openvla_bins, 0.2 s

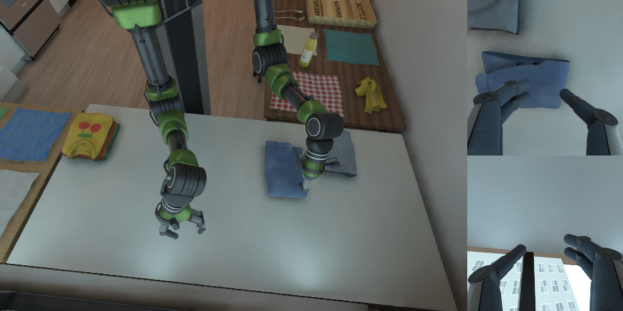R -142 231 694, 16 68 71, 95 -30 7, 59, tips 0 -39 146, 12 38 147, -12 37 146. L 235 72 798, -2 39 92, -9 92 -39, 45, tips 0 32 145, 12 -30 146, -12 -31 146. Base. Camera 838, 3 -48 -88

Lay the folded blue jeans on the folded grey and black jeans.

127 128 128 128 128 128 120 128 128 128 128 128 128 128 128 128 117 139 134 128 128 128 92 128 128 128 128 128 128 128 128 128 128 128 128
